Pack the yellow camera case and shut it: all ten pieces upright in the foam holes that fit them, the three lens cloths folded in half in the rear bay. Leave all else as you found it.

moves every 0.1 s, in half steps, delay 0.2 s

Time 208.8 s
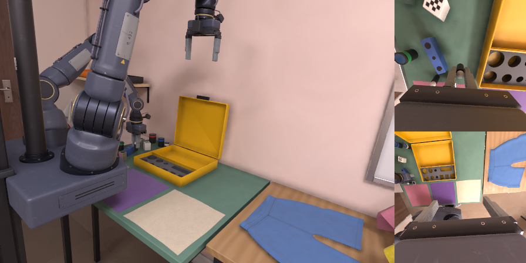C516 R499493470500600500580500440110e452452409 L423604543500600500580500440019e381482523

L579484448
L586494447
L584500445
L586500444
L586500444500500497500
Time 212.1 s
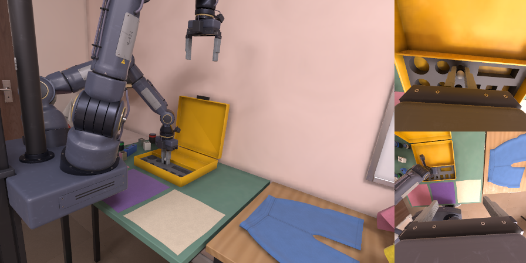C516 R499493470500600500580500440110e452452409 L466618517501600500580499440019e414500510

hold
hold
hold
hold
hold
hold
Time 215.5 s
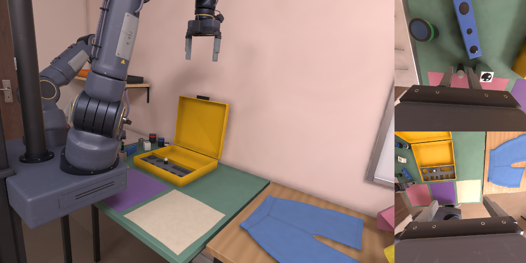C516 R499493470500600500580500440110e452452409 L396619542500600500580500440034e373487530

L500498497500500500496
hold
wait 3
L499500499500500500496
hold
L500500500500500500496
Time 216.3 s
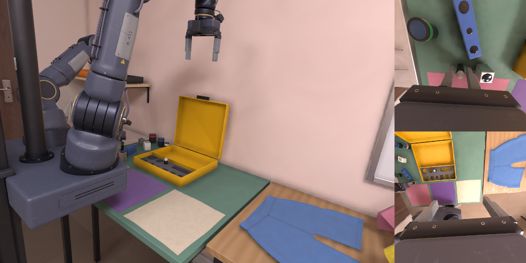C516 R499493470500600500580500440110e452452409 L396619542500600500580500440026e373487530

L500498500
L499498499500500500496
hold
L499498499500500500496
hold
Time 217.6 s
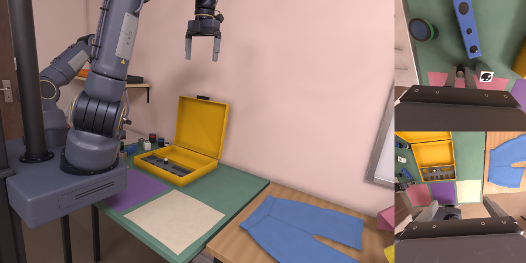C516 R499493470500600500580500440110e452452409 L396617542499600500580500440019e371484528

L517420489
L539436474
L565462460
L580484450500500500500
L584494448
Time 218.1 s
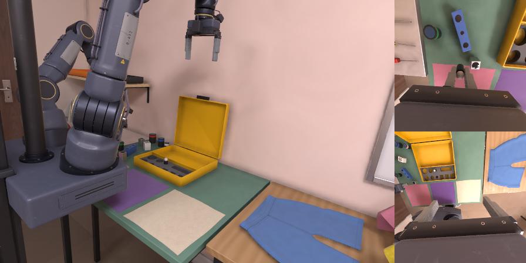C516 R498493470500600500580500440110e452452409 L401601538500600500580500440019e368474520

L584498445e558508484
L584500445
L586500447
L586498447
L583498447
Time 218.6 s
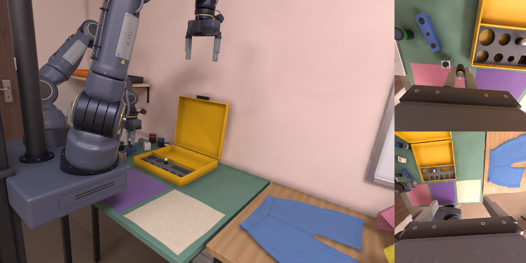C516 R499493470500600500580500440110e452452409 L423600525499600500580500440019e384475515

L584498445500500497500
L586500447
L581502448
L576514451
L565528457
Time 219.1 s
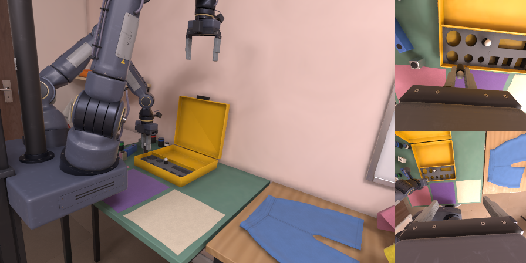C516 R499493470500600500580500440110e452452409 L445600512500600500580500440019e399480507

L539544474
L515550490
L500542500
L497528500
hold
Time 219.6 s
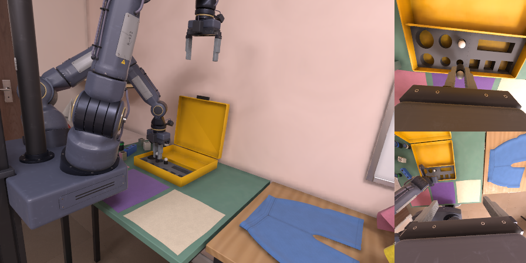C516 R499494470500600500580500440110e452452409 L457609505500600500580500440019e410489504

L497502500
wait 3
L497500500
L496502501
L496506501
L497510500
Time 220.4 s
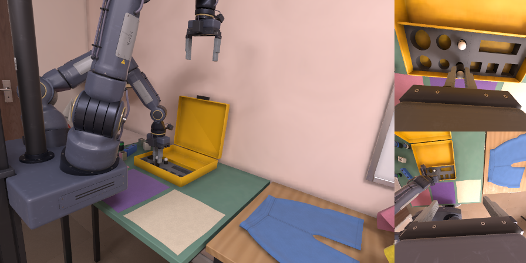C516 R499493469500600500580500440110e452452409 L457612506501600500580499440019e411490505

L499512499
L497512500
L497514500
L497514500
L499512499
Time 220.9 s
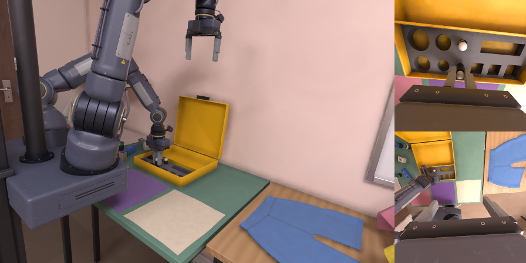C516 R499494470500600500580500440110e452452409 L457615506501600500580499440019e412492505

L499510499
L499508499
hold
L497502500
hold
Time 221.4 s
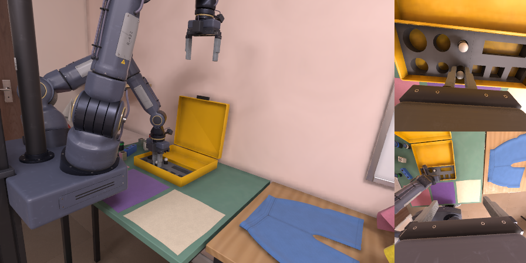C516 R499494470500600500580500440110e452452409 L457618506501600500580499440019e413494505

hold
L499500499501500501515
hold
L499500499500500500500
hold
hold
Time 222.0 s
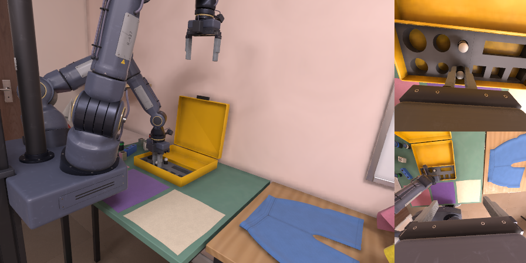C516 R499494469500600500580500440110e452452409 L457618506500600500580500440019e414494504

hold
hold
L497498500
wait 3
L499490499500500500512
L499482499
L499466499e483480506
L496452501
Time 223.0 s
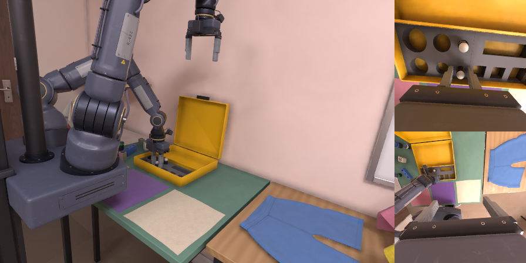C516 R499494470500600500580500440110e452452409 L457617506500600500580500440034e413493505

L482442510
L465442519
L442460530500498500500
L427484540
L418498543500498500500
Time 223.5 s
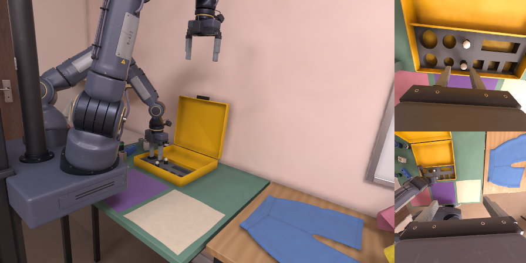C516 R499494469500600500580500440110e452452409 L452605508500600500580500440046e403483507

L418500543500498500500
L418500543
L417498545500498500500
L420498545
L417498545501498501500
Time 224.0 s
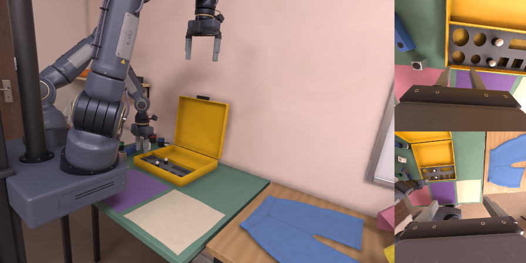C516 R499493470500600500580500440110e452452409 L432604519501600500581499441046e390478513

L418502543501498501500
L421506543500496500500
L435526535
L454548525
L475560512
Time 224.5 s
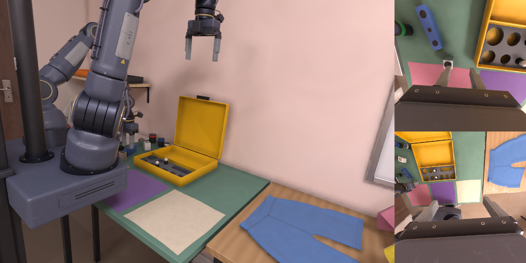C516 R499493470500600500580500440110e452452409 L412605530501600500583499444046e378477520

L490554504
L499538499
L499524499
L500510500
L499502499
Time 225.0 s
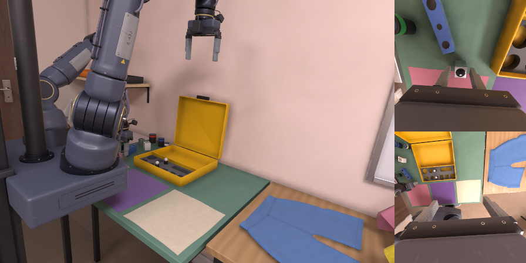C516 R499493470500600500580500440110e452452409 L407618533501600500583500444046e383485524

hold
hold
L500498500500500500496
hold
hold
hold
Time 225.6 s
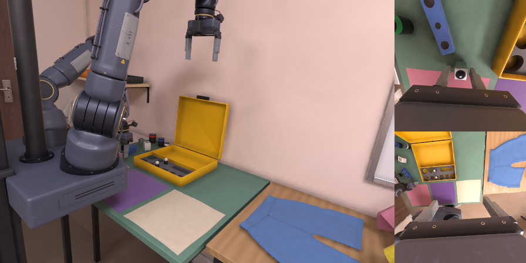C516 R499493470500600500580500440110e452452409 L407619533500600500583500444046e384486525

L499500499500500500496
hold
L499498499500500500496
L499498499
L499498499500500500496
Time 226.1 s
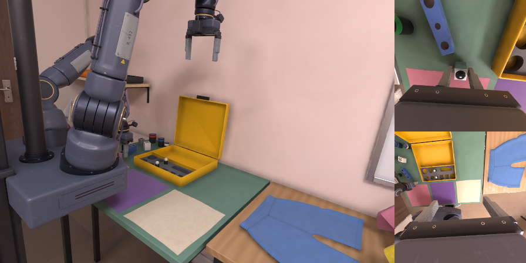C516 R499493470500600500580500440110e452452409 L407619533500600500583500444034e384486525

hold
L499500499500500500496
hold
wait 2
L499492499500500500496e490498502
L499482499e484490499
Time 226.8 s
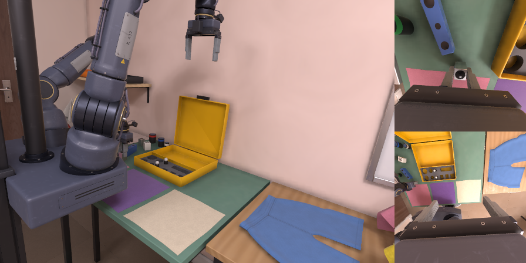C516 R499493470500600500580500440110e452452409 L407619533500600500583500444029e384486525

L499462499e474476492
L500446497e467464485
L504428496e459454476
L513420490e459452471
L538434476e486464469
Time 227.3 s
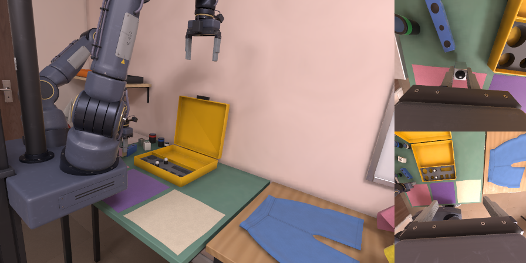C516 R499493470500600500580500440110e452452409 L407608533500600500583500444029e377478521

L560458461500502500500e521484473
L577482452e548500477
L581494451500502500500
L581498448500502500500
L583498450500502500500
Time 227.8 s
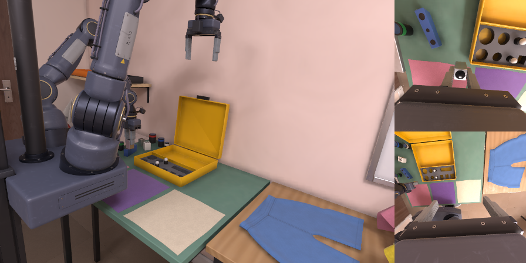C516 R499494470500600500580500440110e452452409 L423599524500600500582500443029e382474514

L584498448
L581500448500502500500
L581498448501504499500
L580498450
L583498450
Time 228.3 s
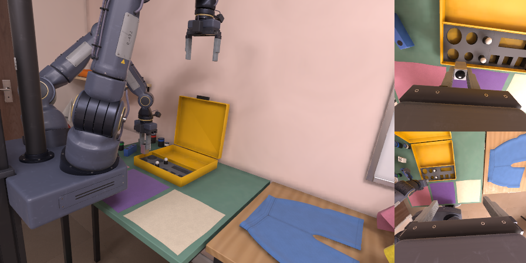C516 R499494470500600500580500440110e452452409 L444599511499600500581501441029e397478507

L579502451499502499500
L574516453
L562530460500502500500
L538544476
L514550491
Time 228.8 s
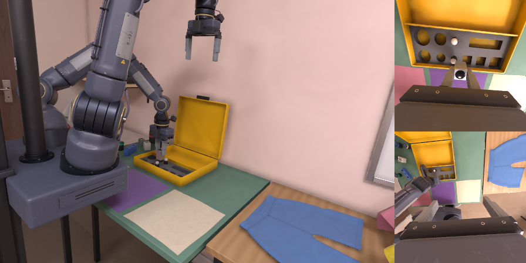C516 R499494470500600500580500440110e452452409 L464602500499600500580501440029e411486500

L500540500
L497526500e509522508
L497510500
hold
hold
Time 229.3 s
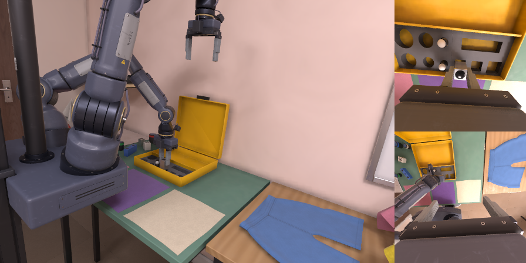C516 R499494469500600500580500440110e452452409 L466611499499600500580501440029e415493500

hold
L497500500
L496502501
L496506501
L497510500
L499512499
L499512499
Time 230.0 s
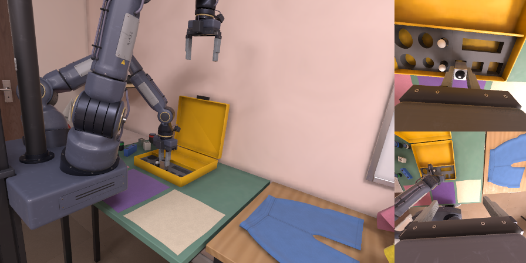C516 R499494469500600500580500440110e452452409 L466612499500600500580500440029e416493500

L497510500
L497510500
L497512500
L500512500
L499508501
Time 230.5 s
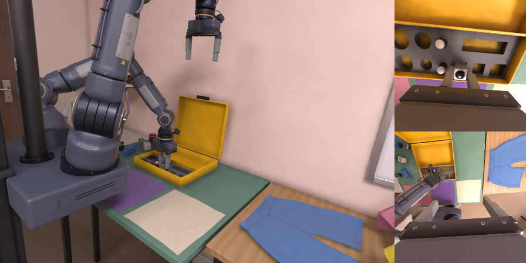C516 R499494469500600500580500440110e452452409 L466615499500600500580500440029e417496500

L497504500
hold
hold
hold
hold
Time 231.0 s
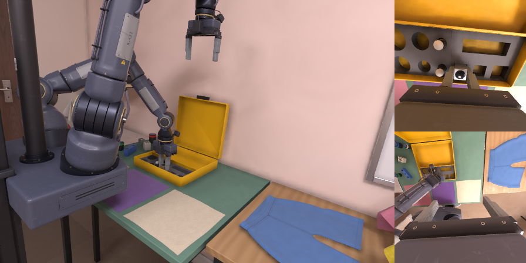C516 R499494469500600500580500440110e452452409 L466617499500600500580500440029e418497500

L499500499500500500510
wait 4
L497498500
hold
hold
hold
L497490500500500500504
L497480500
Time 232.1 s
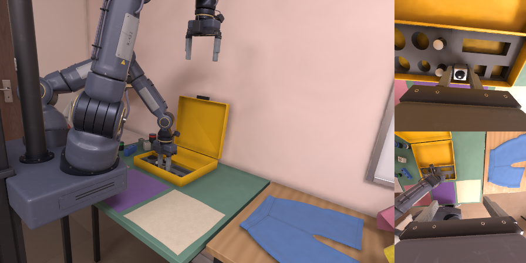C516 R499494469500600500580500440110e452452409 L466617499500600500580500440039e418497500

L499464499
L497450503
L482444519500496500500
L464450537500492500500
L445470556500490500500
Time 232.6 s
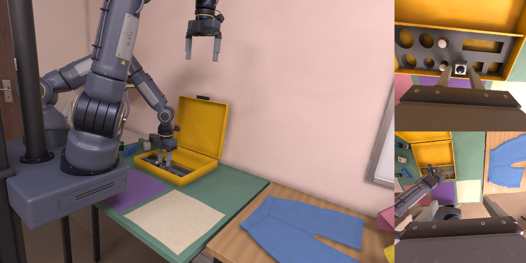C516 R499494469500600500580500440110e452452409 L465608500500600500580500440043e413490501

L436488566500488500500
L433498571500486500500
L434500570500486500500
L433498569500486500500
L431498570500486500500
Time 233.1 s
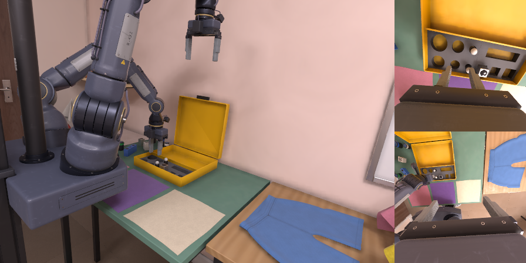C516 R499494470500600500580500440110e452452409 L450604516500600500586500450043e402484509

L433498571500486500500
L433500571500486500500e451500542
L434500570500486500500e450500540
L433500569500486500500e451502536
L433498569500488500500
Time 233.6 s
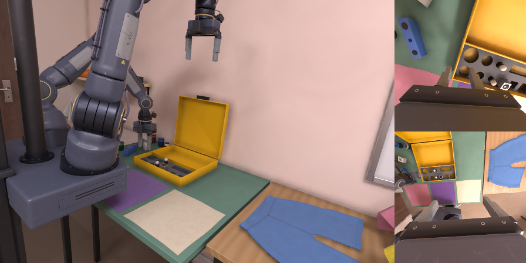C516 R499493470500600500580500440110e452452409 L433604534500600500592500461043e389482519

L434498567500488500500
L434498570500486500500
L437504567501486501500
L447526557501488501500
L459550541500492500500
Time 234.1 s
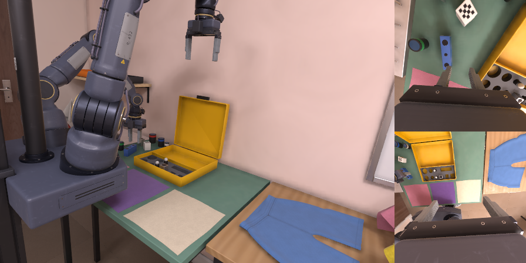C516 R499493470500600500580500440110e452452409 L416605552500600500596500472043e376483526

L476560521500496500500
L492554506
L499540499
L500526497
hold
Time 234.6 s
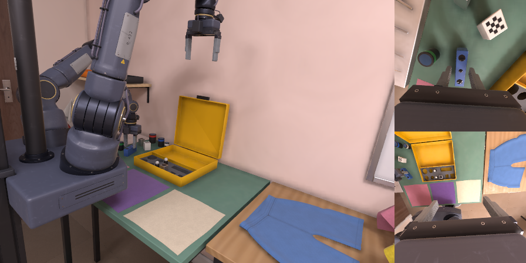C516 R499493470500600500580500440110e452452409 L410617558500600499597500475043e377492532

L500502500
L500498500
hold
L499498499500500500495
L499498499
hold
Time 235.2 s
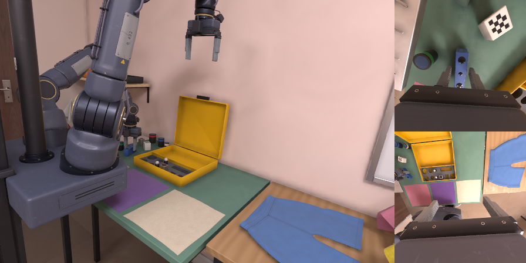C516 R499493470500600500580500440110e452452409 L410619558500600500597500475043e378493532

hold
L499498499500500500495
hold
L499500499501500499495
hold
L499498499500500500495
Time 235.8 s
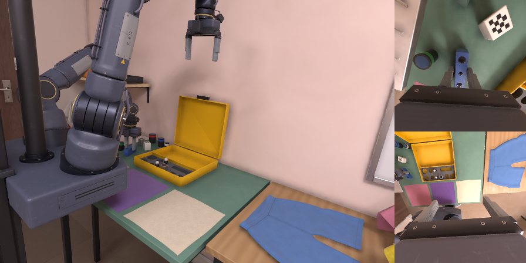C516 R499493470500600500580500440110e452452409 L410619558500600500597500475028e378493532

hold
hold
hold
L501490499500500500495
L501480499
L499462499
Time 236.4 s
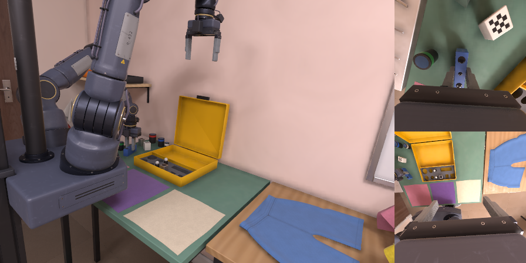C516 R499493470500600500580500440110e452452409 L410619558500600500597500475026e378493532

L499446499
L503426497
L510416490500498500500
L527428478500488500500
L543450464500478500500
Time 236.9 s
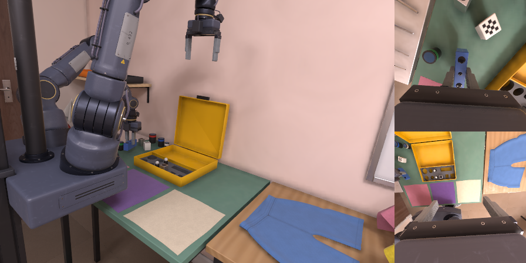C516 R499493470500600500580500440110e452452409 L411606558500600500597500476026e373483527

L562476451500470500500e538486473
L572490444500468500500
L576498440500466500500
L577498438500464500500
L576498440500466500500
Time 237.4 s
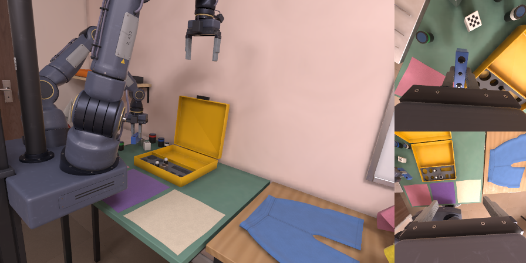C516 R499493470500600500580500440110e452452409 L425598547500600500600500498026e384479519

L576498443501466499500
L577498441501466499500
L577498438500466500500
L574498441499466499500
L574498441500466497500
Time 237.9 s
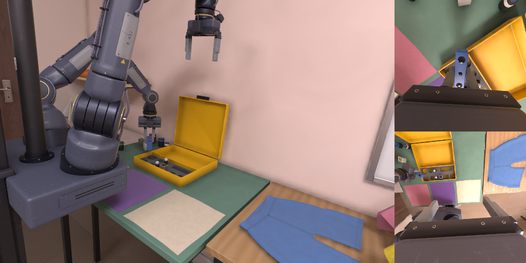C516 R499493470500600500580500440110e452452409 L445598532500600500596500529026e400481508

L576498440501464499500
L574498441500464500500
L576498443500466500500
L574498441500466500500e545530457
L574498441501466499500
